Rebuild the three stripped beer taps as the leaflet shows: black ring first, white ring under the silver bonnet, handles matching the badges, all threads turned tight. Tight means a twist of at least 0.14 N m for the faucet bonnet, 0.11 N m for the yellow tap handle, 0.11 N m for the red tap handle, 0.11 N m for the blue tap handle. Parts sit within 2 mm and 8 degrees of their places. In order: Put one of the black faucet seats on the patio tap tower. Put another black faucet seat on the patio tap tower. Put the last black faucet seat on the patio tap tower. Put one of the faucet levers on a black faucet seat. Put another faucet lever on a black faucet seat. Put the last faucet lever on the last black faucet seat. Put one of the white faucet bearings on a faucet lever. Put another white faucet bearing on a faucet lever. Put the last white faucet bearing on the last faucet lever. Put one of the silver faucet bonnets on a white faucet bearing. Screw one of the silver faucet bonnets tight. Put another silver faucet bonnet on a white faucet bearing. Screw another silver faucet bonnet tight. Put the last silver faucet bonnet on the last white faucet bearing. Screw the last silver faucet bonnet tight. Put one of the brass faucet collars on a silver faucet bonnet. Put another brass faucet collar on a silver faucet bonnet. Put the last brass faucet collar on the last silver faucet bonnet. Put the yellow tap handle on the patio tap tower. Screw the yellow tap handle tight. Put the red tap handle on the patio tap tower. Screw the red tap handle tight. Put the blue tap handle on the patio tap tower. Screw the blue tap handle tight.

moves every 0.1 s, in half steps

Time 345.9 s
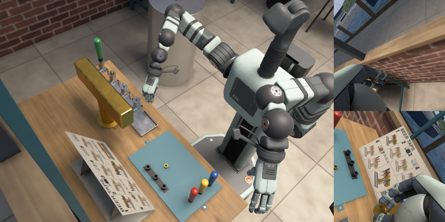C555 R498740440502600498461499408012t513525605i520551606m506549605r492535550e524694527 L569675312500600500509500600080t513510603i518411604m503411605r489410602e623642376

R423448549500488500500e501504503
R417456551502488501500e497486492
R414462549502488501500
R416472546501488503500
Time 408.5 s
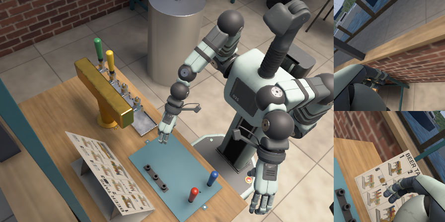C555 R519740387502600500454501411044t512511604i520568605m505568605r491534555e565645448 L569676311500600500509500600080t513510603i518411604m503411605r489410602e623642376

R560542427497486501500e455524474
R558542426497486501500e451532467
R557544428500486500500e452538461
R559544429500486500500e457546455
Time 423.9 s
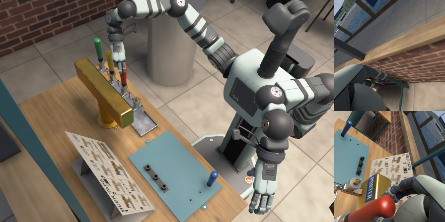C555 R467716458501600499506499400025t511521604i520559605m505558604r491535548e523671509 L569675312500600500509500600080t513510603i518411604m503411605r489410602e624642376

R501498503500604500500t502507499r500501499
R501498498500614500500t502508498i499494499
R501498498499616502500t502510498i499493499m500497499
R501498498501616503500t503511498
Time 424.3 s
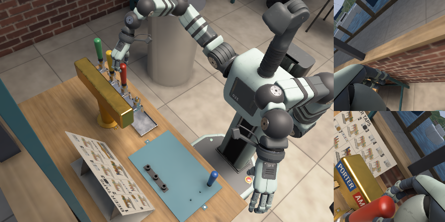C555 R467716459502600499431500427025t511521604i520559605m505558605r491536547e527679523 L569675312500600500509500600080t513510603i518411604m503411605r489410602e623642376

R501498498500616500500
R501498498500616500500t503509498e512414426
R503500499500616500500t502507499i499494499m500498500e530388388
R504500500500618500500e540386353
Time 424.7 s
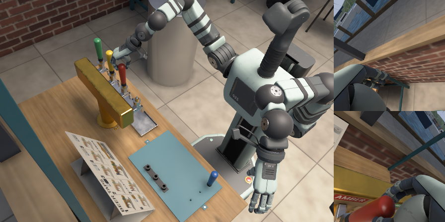C555 R467716459503600499400503506025t512521604i520559605m505557604r491536547e531662508 L569675312500600500509500600080t513510603i518411604m503411605r489410602e623642376

R504500502499618502500m500499500e538412325
R502500501501614503500t502506499i500496499e532452315
R502498501499594502500t501502500i500499500e520488341
R501498498499570502500t500500499i500501500m500501500e508510382
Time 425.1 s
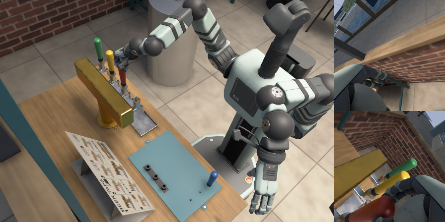C555 R468716459502600498437502577026t512520605i520559606m505558605r491536547e538650472 L569676311500600500509500600080t513510603i518411604m503411605r489410602e623642376

R502498501500540500500t500499500
R503498504500512500500i500501500m500501500
R503498504500488500500t501499500i500501500m500501500
R504498502500466500500t501497500i500503500m500503500
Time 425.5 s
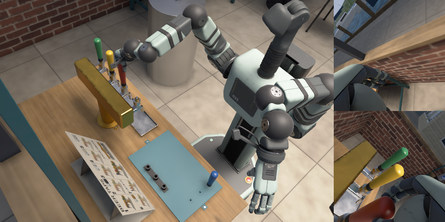C555 R467716459501600498448502585029t511518605i520561606m505559605r491536547e538651465 L569675312500600500509500600080t513510603i518411604m503411605r489410602e624642376

R502500501500436500500t501495500i500505500m500505500r500499502
R502500501500412500500i500504500r500499504
R502498501499420502500t500498500i500502500r500499504
R502498501497440501500r500499505
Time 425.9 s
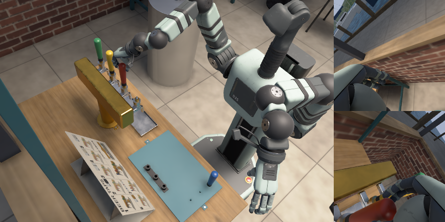C555 R467716459501600499411502546038t512514605i520565606m505564605r491535550e543646484 L569675312500600500509500600080t513510603i518411604m503411605r489410602e624642376

R501500498500450500500m500501500r500499504e499508566
R502500496500452500500r500499504e471534586
R501498498500448500500r500500502e445568609
R501498503500436500500e437596616
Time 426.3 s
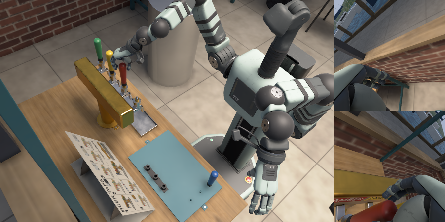C555 R467716458502600498400502508038t512514604i520565606m505565605r491534555e538653503 L569676311500600500509500600080t513510603i518411604m503411605r489410602e623642376

R502498505500424500500e448602603
R503500504500412500500e462596579
R504500500501398498500e469586554
R504498497501388498500e468570525
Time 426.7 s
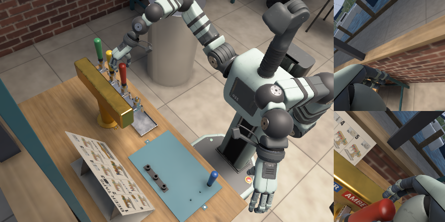C555 R467716459502600498416501445038t512514604i520565606m505565605r491534555e530674522 L569675312500600500509500600080t513510603i518411604m503411605r489410602e623642376

R504498497500384500500
R504500497499386502500
R505498498501390503500
R507500499500394500500t500503500i500497500m500498500
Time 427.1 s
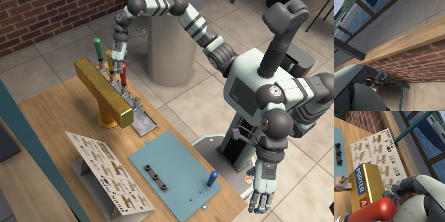C555 R467716459502600499486499401038t512514604i520565606m505565605r491534555e525674515 L569675312500600500509500600080t513510603i518411604m503411605r489410602e623642376

R505498498500398500500t500506500i500493500m500495500
R504496497497410501500t500509500i500490500m500491500
R505494498497444501500t500511500i500493500m500490501
Rt500499500i500498499m500495500
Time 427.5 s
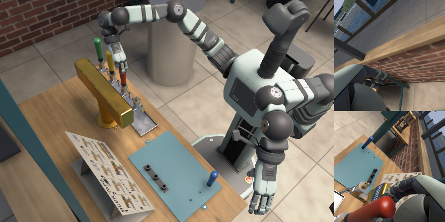C555 R467715458501600499546499411026t512519605i521559606m505557606r491534555e521665492 L569676311500600500509500600080t513510603i518411604m503411605r489410602e624642376

Rt501502499i499495499m500500499
R505498503500500500500t501508498i499494498m500499498r500500499
Rt501514497i499493499m500497499r500500497
R502498496500504500500t501515497m500496499
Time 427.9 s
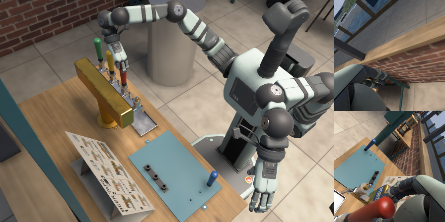C555 R467715459501600499547499412025t512519605i520557606m505557605r491534554e521665492 L569675312500600500509500600080t513510603i518411604m503411605r489410602e624642376

R502498496500528500500i499492498
R504500500500554500500t502512497r500500498
R506500505500574500500m499495498r500500498
R504498506500586500500
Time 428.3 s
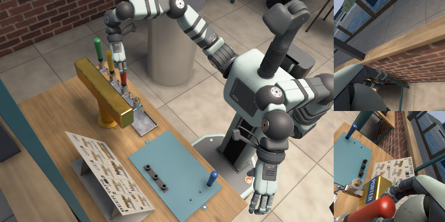C555 R467716458501600499513499401024t511520604i521557606m505557605r491534551e522670506 L569675311500600500509500600080t513510603i518411604m503411605r489410602e624642376

R501498503502596501500r500500498
R498498499502608501500
R499498497500616500500
R501498498499616502500m500497499r500501498
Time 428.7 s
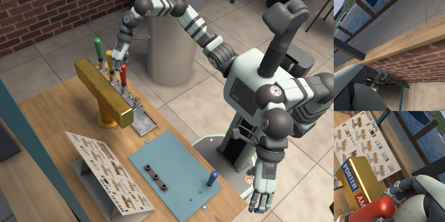C555 R467716459502600499439500421024t511520604i521557606m505556604r491534549e526680522 L569675312500600500509500600080t513510603i518411604m503411605r489410602e623642376

R503498499499616502500
R503498499500616500500e511426445
R503498499500616500500e523392407
R503498499500616500500r500501499e536380371
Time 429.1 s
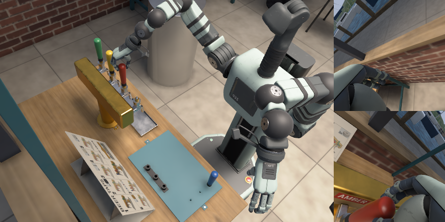C555 R467716459502600498400502495024t511520604i521557606m505556605r491535548e529666512 L569675312500600500509500600080t513510603i518411604m503411605r489410602e623642376

R504500500500616500500e541396338
R504500502500618500500e536430315
R502498501501606503500t502506499i499496499m500498500e525470325
R501498498501584503500t501500500i500500501m500500501r500499501e514500358
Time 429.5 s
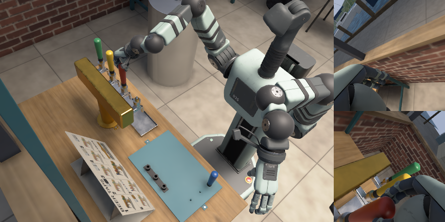C555 R468716459502600498431502572025t511520604i521557606m505556605r491536547e537650476 L569676311500600500509500600080t513510603i518411604m503411605r489410602e623642376

R503498499499554502500t500499500i500501500m500501500e506512405
R504498502500526500500
R503498504500500500500t500499500i500501499m500501499e507498486
R503498504500478500500i500501500m500501500e516484512
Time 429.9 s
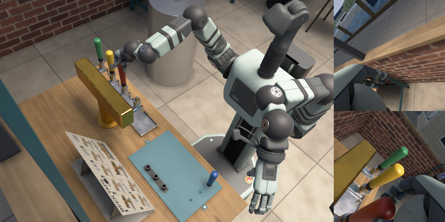C555 R467716459501600498450502587028t511518604i521559606m505558605r491535548e538651464 L569675311500600500509500600080t513510603i518411604m503411605r489410602e624642376

R503498504500450500500t501495500i500505500m500505500
R502498501500420500500i499506500m500506500r500499503e523476595
R503498499498414499500t501497500r500499505
R502500501497428501500i499502500
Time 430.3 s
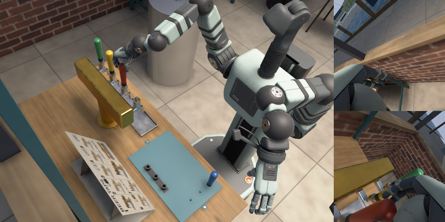C555 R468716459502600499414502551038t512514605i520565606m505563605r491534551e544646481 L569675311500600500509500600080t513510603i518411604m503411605r489410602e624642376

R500500500499442502500t501500500m501501501r500500504e504504573
R501500498500448500500r500500503e470532594
R502498496500446500500m500501500e440568620
R501498503500436500500e433596623
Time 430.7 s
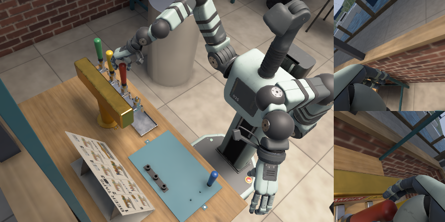C555 R467716458501600498401502510038t512513604i520565606m505564605r491534555e539653502 L569676311500600500509500600080t513510603i518411604m503411605r489410602e623642376

R502498505500426500500e445602604
R503500504500418500500e461596581
R503500499500406500500e470586557
R504498497500394500500e469574532
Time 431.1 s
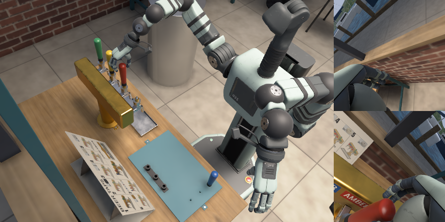C555 R467716459502600498413501450039t512513604i520565606m505565605r491534555e530674521 L569675312500600500509500600080t513510603i518411604m503411605r489410602e623642376

R504498497502386501500e470544501
R503500499502384501500
R505500498500388500500
R505500498500392500500t500502500i500498500m500499500
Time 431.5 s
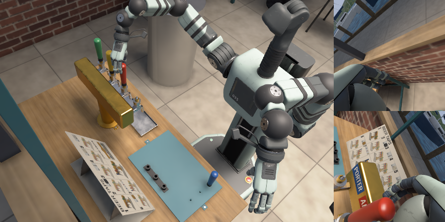C555 R467716459502600499480499402039t512513604i520565606m505565605r491534555e525676516 L569675312500600500509500600080t513510603i518411604m503411605r489410602e623642376

R505500498499398502500t500505500i500494500m500496500
R504496495497404501500t500508500i500491500m500492500
R505494498499432502500t500511500i500490500m500490500
R506494501500470500500t500510500
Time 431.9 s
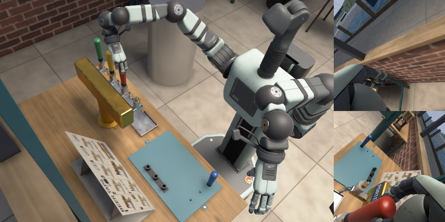C555 R467716458500600499545499411027t512519605i520559606m505558605r491534555e521666492 L569676311500600500509500600080t513510603i518411604m503411605r489410602e623642376

Rt500501499i500497499m501500500
Rt501506498i499495498m500500499
Rt501511497i499493498m500497498r500500498
Rt501514497i499492498m500495498
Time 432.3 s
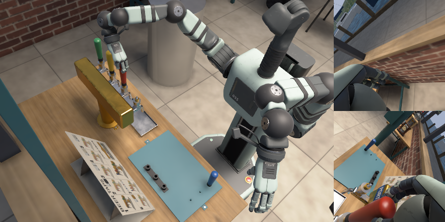C555 R467716459501600499547499412026t512519605i520558606m505557605r491534555e521666491 L569675312500600500509500600080t513510603i518411604m503411605r489410602e624642376

R504496497500508500500r500500497
R504498497500532500500i499491498
R504498500500558500500r500500498
R505498504500576500500t502512497r500500498
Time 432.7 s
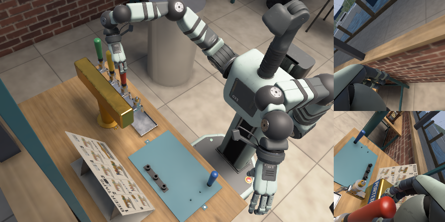C555 R467716458501600499532499405025t512520605i521557606m505557605r491534552e522668500 L569676311500600500509500600080t513510603i518411604m503411605r489410602e624642376

R505498504500588500500
R501496503502600501500t503512497i498492498r500500498
R501496498501610503500
R502496496501616503500t504513497r500501498
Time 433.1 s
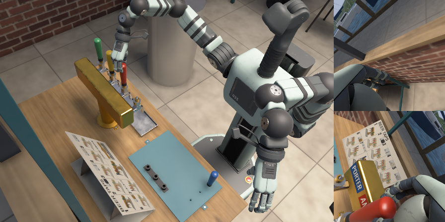C555 R467716459502600499454500411025t511520604i521557606m505557605r491534549e525681521 L569675312500600500509500600080t513510603i518411604m503411605r489410602e623642376

R501496498500616500500
R503496499500616500500e509450473
R503496499499616502500e512418439
R503498499499616502500r500501499e525392403
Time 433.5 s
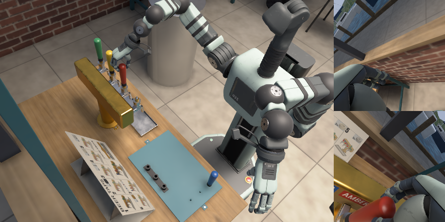C555 R467716459502600499402502478025t512519604i520557606m505557605r491535548e528671517 L569675312500600500509500600080t513510603i518411604m503411605r489410602e624642376

R503498499500616500500e537382365
R504498502500618500500e539400332
R504498502500616500500t502511497m500497499r500501499e534436316
R503496499499600502500t501505499i499497499m500499500e524474332
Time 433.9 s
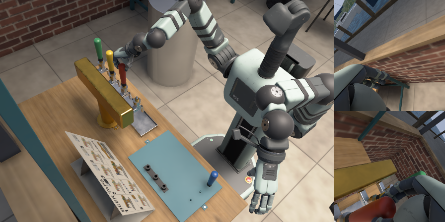C555 R467717459503600498421503561025t512519604i520557606m505556605r491536547e535651483 L569675311500600500509500600080t513510603i518411604m503411605r489410602e623642376

R503496499501578503500t500499500i500501500m500501500r500499500e513502364
R502496501501550503500r500499501e504510413
R504496502499522502500i500501500m500501500
R504498502500494500500t501499500i500501500m500501500e511496492
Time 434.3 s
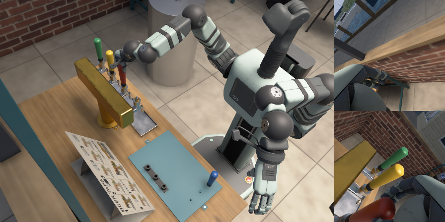C555 R467716459501600498452502588028t512518605i521559606m506558605r491535547e537651464 L569676311500600500509500600080t513510603i518411604m503411605r489410602e624642376

R503500504500474500500t501498500i500502500m500502500e519486516
R504498502500444500500t500494500i500506500m500505500r500500501
R502498501500416500500t500496500m500505500r500499504e521476604
R502498501498416499500t500498500m500504500r500499505
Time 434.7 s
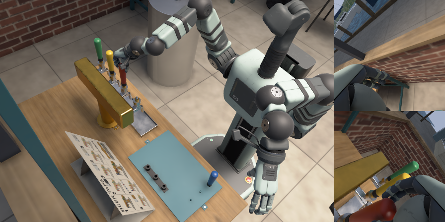C555 R467716459501600499421502562037t512514605i521564606m506562605r491535549e542646477 L569676311500600500509500600080t513510603i518411604m503411605r489410602e624642376

R502500501498436499500r500499505
R500500500500450500500r500499504
R500500496500452500500i499500499e480524577
R502498496500452500500e451556605
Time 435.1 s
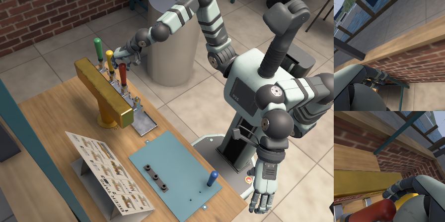C555 R467716458502600498403502522038t512513604i520565606m506564605r492533555e543648494 L569676311500600500509500600080t513510603i518411604m503411605r489410602e623642376

R503498504500442500500r500500501e436586618
R502498505500430500500e442602610
R503500504500422500500e458598586
R502500501500410500500e469590565
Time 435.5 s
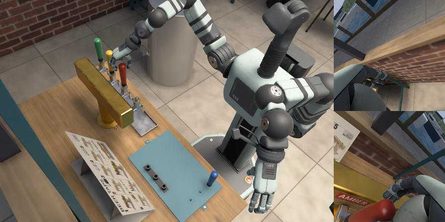C555 R467716459502600498404501472038t512513604i520565605m506564605r492533555e532668517 L569675312500600500509500600080t513510603i518411604m503411605r489410602e623642376

R504498497500396500500e471578541
R504498497500388500500e470556512
R504500497502386501500
R504500497502388501500
